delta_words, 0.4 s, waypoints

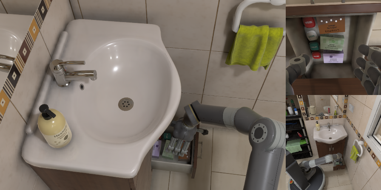R 85 1476 703, -23 97 4, -23 -1 -97, 101, tips 0 -63 176, 30 60 178, 0 61 178, -30 61 178. Camera 1709, -4 84 54, 100 5 0

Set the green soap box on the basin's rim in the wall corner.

R left 22 down 97 away 9 tipaway 2 cw 1 tipright 2 open 1t500500500i500500500m500500500r500500500
